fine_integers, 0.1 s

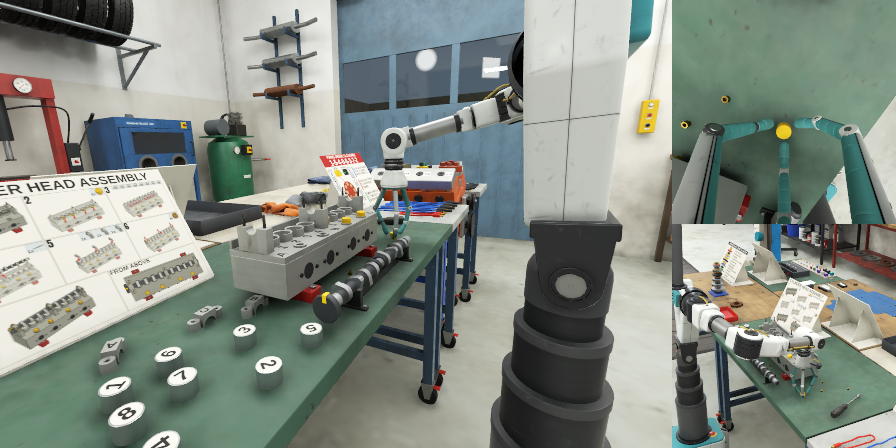R 446 -437 804, 0 0 -100, -100 1 0, 36, tips 0 -24 199, 21 12 200, -21 12 199. Base. Camera 42 538 1083, 53 -82 -23, -84 -53 -4
44550,-43670,80380,22099,-22273,42,3587,0,-2445,19929,2125,1220,19968,-2066,1231,19942,0,0,0

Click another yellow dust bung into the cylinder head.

44510,-43720,80377,22106,-22276,49,2894,0,-1945,19929,1575,920,19968,-1616,931,19942,-2,-14,0
